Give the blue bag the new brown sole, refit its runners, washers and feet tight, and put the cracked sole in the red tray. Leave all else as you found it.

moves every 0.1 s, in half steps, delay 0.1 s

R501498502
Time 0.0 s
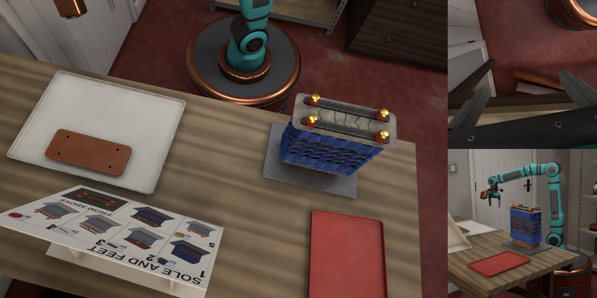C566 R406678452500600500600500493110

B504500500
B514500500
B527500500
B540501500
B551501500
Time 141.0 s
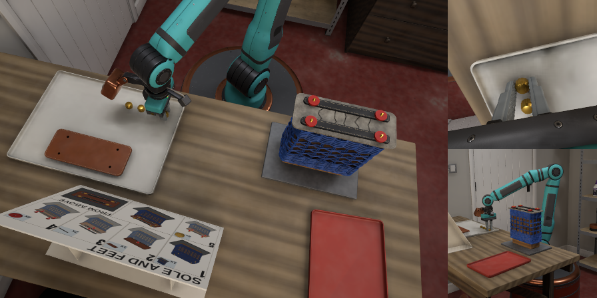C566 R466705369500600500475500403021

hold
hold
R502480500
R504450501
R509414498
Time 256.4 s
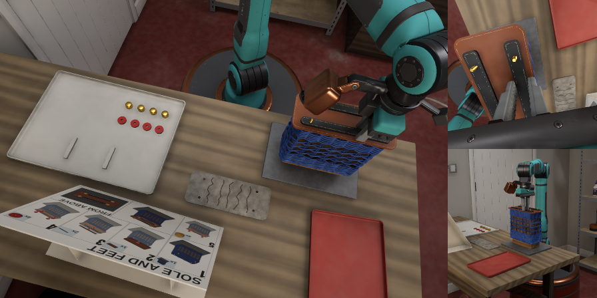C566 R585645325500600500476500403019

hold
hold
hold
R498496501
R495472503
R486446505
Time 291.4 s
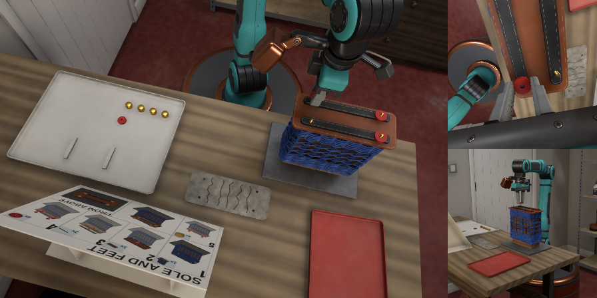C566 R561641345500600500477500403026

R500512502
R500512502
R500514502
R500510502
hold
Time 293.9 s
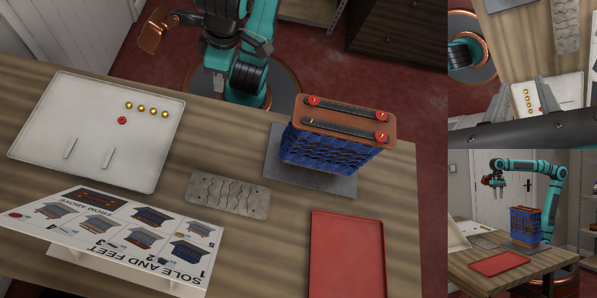C566 R504639353501600499476500403039

R364528525
R366532524
R366538524501502502500
R370544523
R372554523
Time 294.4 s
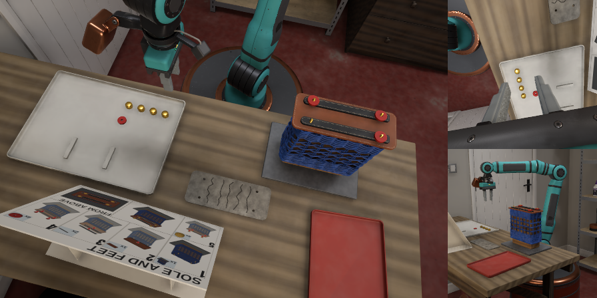C566 R476645357501600499476500403039

R377560523
R381570522
R388580519
R396590519
R407600518
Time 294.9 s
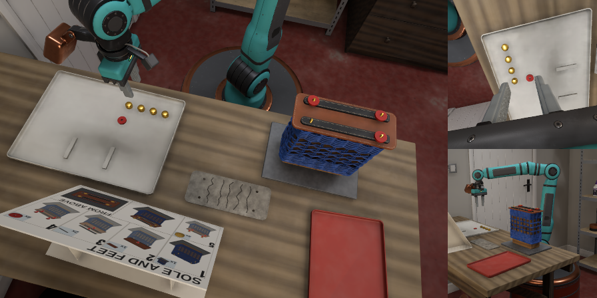C566 R453658360501600500475500403039

R420610515
R435618512
R452624509
R467622506
R482608506
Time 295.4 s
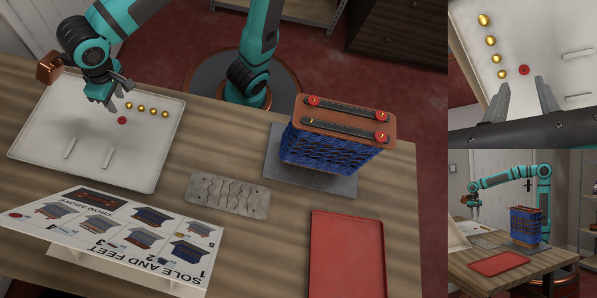C566 R435684363501600500475500403039

R491586504
R497552503
hold
hold
hold
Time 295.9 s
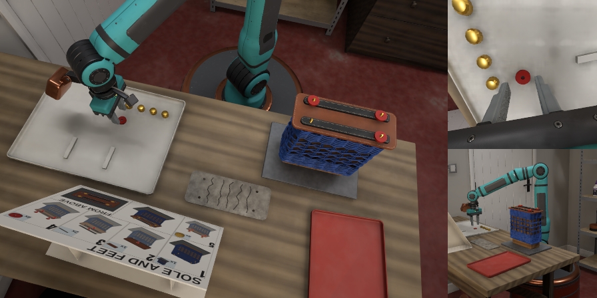C566 R433698363500600500475500403039

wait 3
R502498500
hold
hold
R502512500
R500528500
R500538502
R500536502
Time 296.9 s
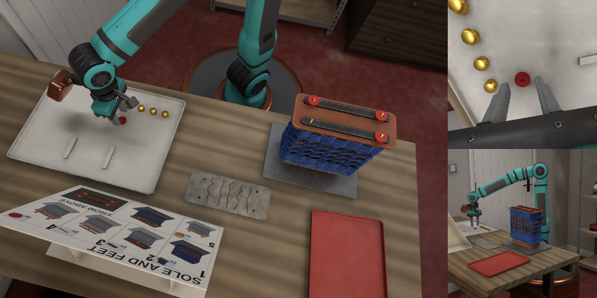C566 R433700363500600500475500403039

R501522502
R502510500
hold
hold
hold
R501498502500502500461
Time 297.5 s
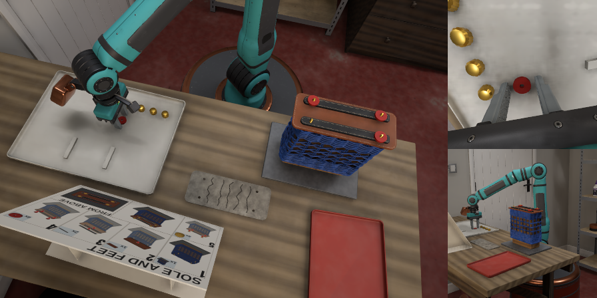C566 R433706363500600500475500403039

hold
hold
hold
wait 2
R504466501
R506434500
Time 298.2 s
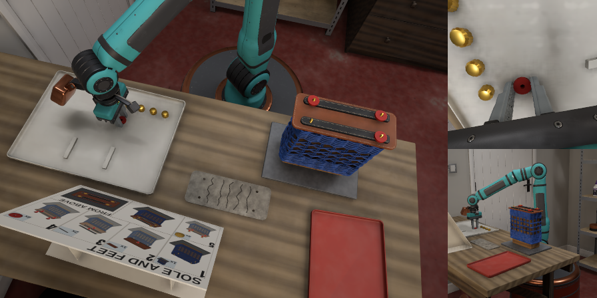C566 R433706363500600500474500403026

R511398499
R517378496
R531370493500498500500
R546370491
R561376487
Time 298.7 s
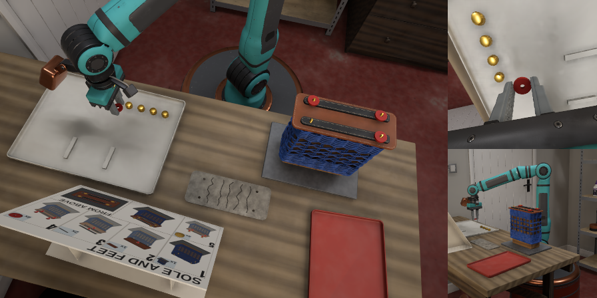C566 R436683362500600500475500403026

R572384483
R586394478
R595402476
R606414473
R612422473
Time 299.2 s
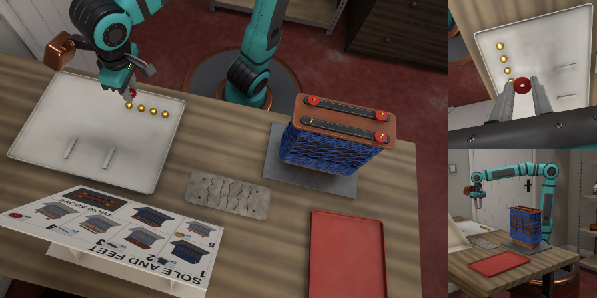C566 R453660358499600500475500403026

R619432470
R621440469
R626450468
R628458468499498498500
R630464467
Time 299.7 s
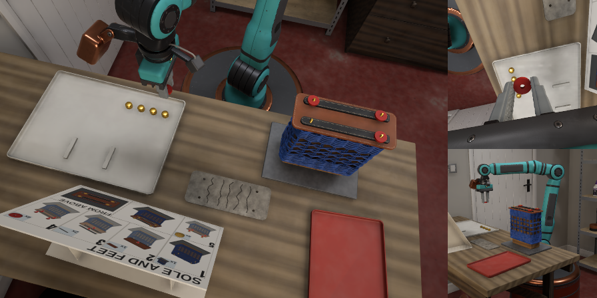C566 R478647351499600500475500403026

R632468467
R633472465
R633476465
R633482465
R634486466
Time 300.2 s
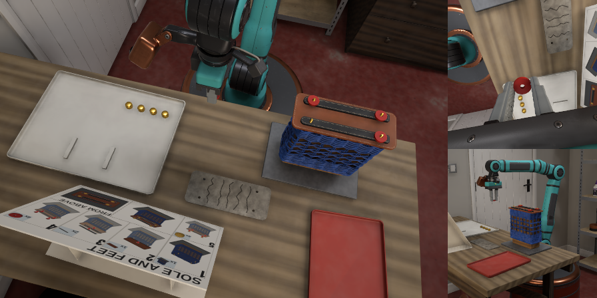C566 R506641344499600500476500403026

R634488466
R635490464
R635494464
R635496464500498498500
R631498465
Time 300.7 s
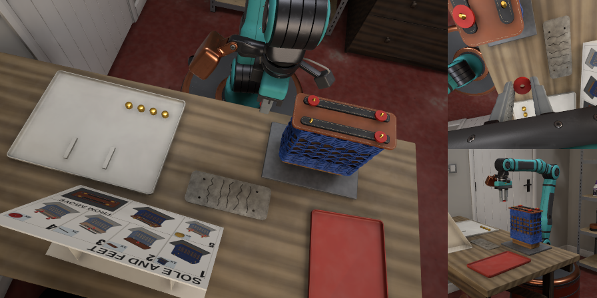C566 R534638337499600500476500403026

R623500469
R601508474
R575512482
R544510488
R520506495
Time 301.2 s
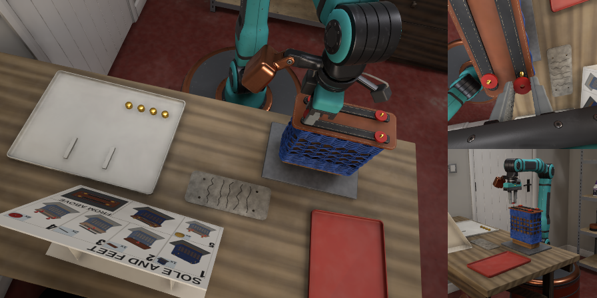C566 R556639332499600500477500403026

hold
hold
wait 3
R498498501
hold
hold
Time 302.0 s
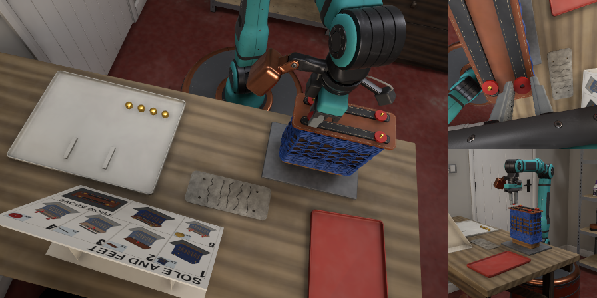C566 R558640331500600500477500403026

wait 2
R501500504
R501504502
R501506502
R500510502
R500512502
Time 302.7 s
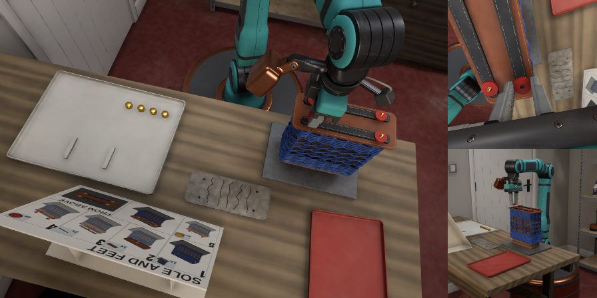C566 R558641331500600500477500403026

R500512502
R500512502
R500512502
R500512502
hold
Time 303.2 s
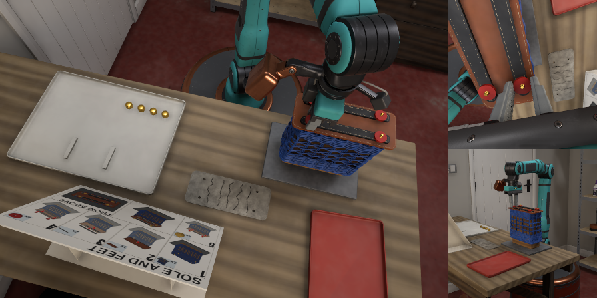C566 R558644331500600500477500403026

hold
R500498502
hold
hold
hold
hold
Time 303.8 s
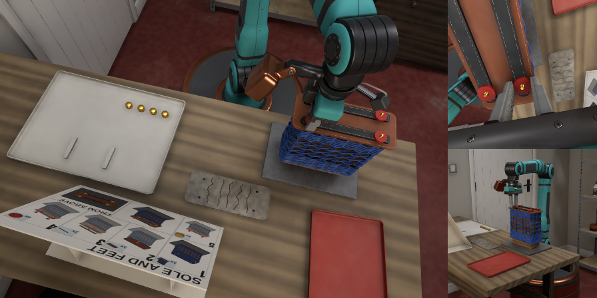C566 R558644331500600500477500403026

hold
R500498502500500500510
hold
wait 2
R499488504
R492462506
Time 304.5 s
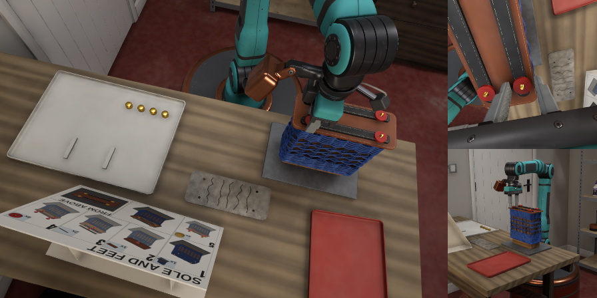C566 R558644331500600500477500403036

R474446514
R437450528
R405468542
R384486551
R379498556
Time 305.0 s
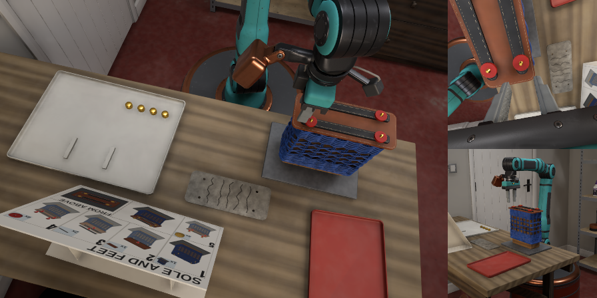C566 R549637334500600500477500403036

R377506556
R376510557500502502500
R375514555
R377520556
R377528556
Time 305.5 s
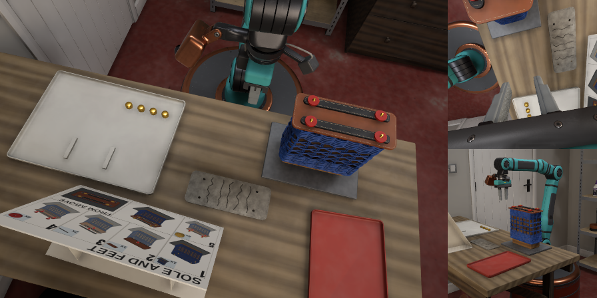C566 R526637344501600500476500403036

R379534554
R381540555
R383548553
R386558552
R391568549
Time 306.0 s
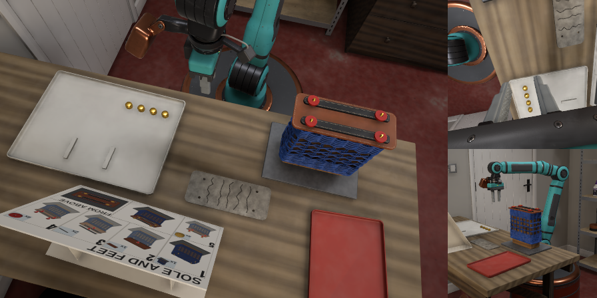C566 R497645356501600500476500403036

R398578546501502502500
R407588542
R418600539
R428610533
R441618528
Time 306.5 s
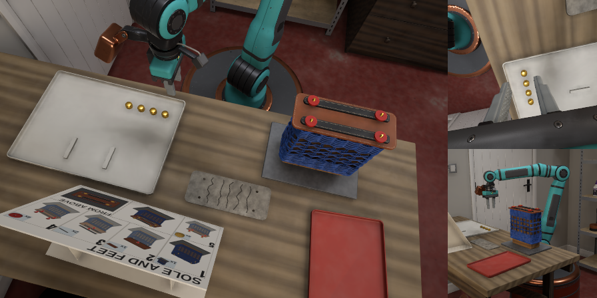C566 R476662365501600500475500403036

R453622521
R467624516
R479618511
R488600507
R495574505
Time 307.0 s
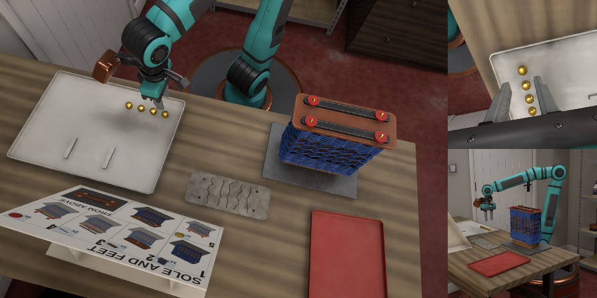C566 R466688369501600500475501403036

R499542504
hold
hold
R500498502
hold
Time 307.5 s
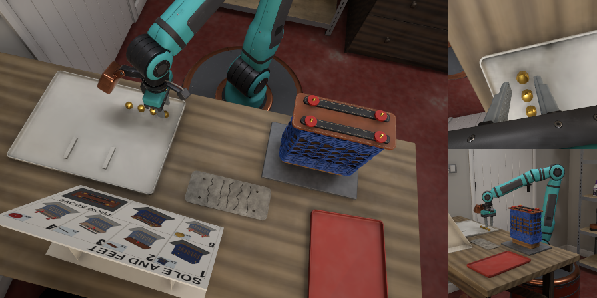C566 R466698369500600500475500403036

hold
R500510500
R500526500
R500538500
R501538502
R501526502
R501512502
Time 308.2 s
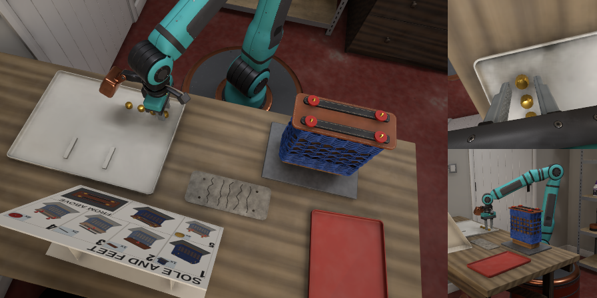C566 R465702369500600500475500403036

hold
hold
hold
R500498500500502500464
hold
hold
